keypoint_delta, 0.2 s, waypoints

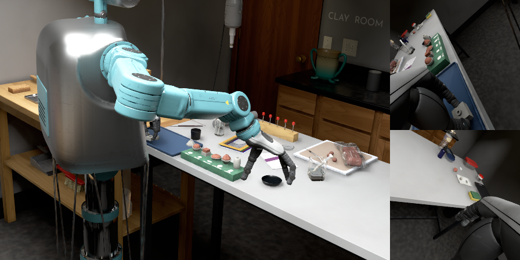R 216 607 1282, 0 100 1, 100 0 -2, 96, tips 15 -12 123, 21 106 124, 4 106 125. L -147 792 2023, 0 100 0, -79 0 61, 11, tips 15 -29 125, 15 -66 125, 7 -44 68. Base. Camera 829, 1 35 94, 100 -4 0

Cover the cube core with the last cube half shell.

R500499500500501499500501501 L509476494511500489497499506t500495499i502505498m500500498 B500500500
